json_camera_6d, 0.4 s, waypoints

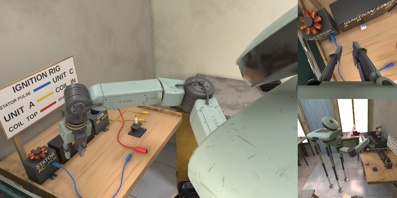R -256 179 842, -24 72 65, 78 -26 57, 30. Camera 648, -6 -87 -49
{"arm": {"position": [-0.256, 0.179, 0.842], "rotation": [-0.584, -0.641, 0.498, 0.776, -0.261, 0.573], "gripper": 0.030}}

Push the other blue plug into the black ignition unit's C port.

{"arm": {"position": [-0.175, 0.171, 0.851], "rotation": [-0.094, -0.758, 0.646, 0.952, 0.121, 0.281], "gripper": 0.030}}
